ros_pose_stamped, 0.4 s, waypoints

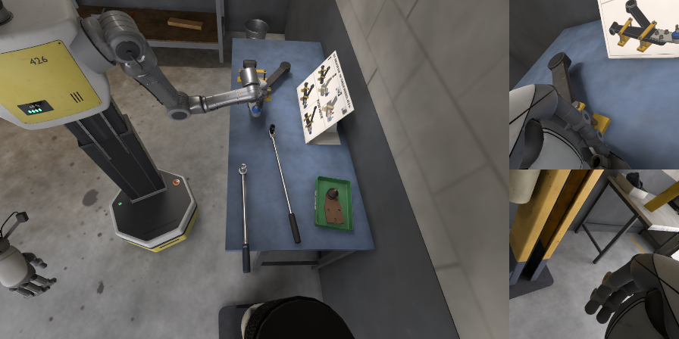R 485 -226 194, 0 0 -100, 99 17 0, 43, tips 14 21 134, 25 81 135, 7 80 136, -11 81 131. L 8 768 98, -1 -1 -100, 53 -85 1, 9, tips 16 -38 134, 25 -63 136, 7 -64 135, -11 -43 66. Base. Camera 826 250 1025, -42 28 -87, 45 89 7
right_pose: {position: {x: 0.4851, y: -0.2260, z: 0.1936}, orientation: {x: -0.644, y: -0.765, z: 0.000, w: 0.000}}
right_gripper: {position: 0.0431}
right_thumb: {thumb_x: 0.0137, thumb_y: 0.0210, thumb_z: 0.1341}
right_index: {index_x: 0.0251, index_y: 0.0805, index_z: 0.1350}
right_middle: {middle_x: 0.0065, middle_y: 0.0801, middle_z: 0.1355}
right_ring: {ring_x: -0.0113, ring_y: 0.0811, ring_z: 0.1309}
left_pose: {position: {x: 0.0079, y: 0.7685, z: 0.0977}, orientation: {x: 0.961, y: 0.276, z: -0.005, w: 0.004}}
left_gripper: {position: 0.0093}
left_thumb: {thumb_x: 0.0165, thumb_y: -0.0379, thumb_z: 0.1338}
left_index: {index_x: 0.0255, index_y: -0.0633, index_z: 0.1356}
left_middle: {middle_x: 0.0065, middle_y: -0.0636, middle_z: 0.1349}
left_ring: {ring_x: -0.0111, ring_y: -0.0434, ring_z: 0.0657}
base: {forward: 0.0000, left: 0.0000, turn_left: 0.000}

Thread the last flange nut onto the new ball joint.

right_pose: {position: {x: 0.4851, y: -0.2263, z: 0.1935}, orientation: {x: -0.644, y: -0.765, z: -0.001, w: 0.000}}
right_gripper: {position: 0.0432}
right_thumb: {thumb_x: 0.0135, thumb_y: 0.0201, thumb_z: 0.1345}
right_middle: {middle_x: 0.0066, middle_y: 0.0800, middle_z: 0.1355}
right_ring: {ring_x: -0.0113, ring_y: 0.0810, ring_z: 0.1310}
left_pose: {position: {x: 0.0052, y: 0.7685, z: 0.0983}, orientation: {x: 0.983, y: -0.185, z: -0.001, w: 0.002}}
left_gripper: {position: 0.0000}
left_thumb: {thumb_x: 0.0165, thumb_y: -0.0488, thumb_z: 0.1310}
left_index: {index_x: 0.0244, index_y: -0.0571, index_z: 0.1335}
left_middle: {middle_x: 0.0065, middle_y: -0.0575, middle_z: 0.1329}
left_ring: {ring_x: -0.0111, ring_y: -0.0453, ring_z: 0.0607}
base: {forward: 0.0000, left: -0.0001, turn_left: 0.000}
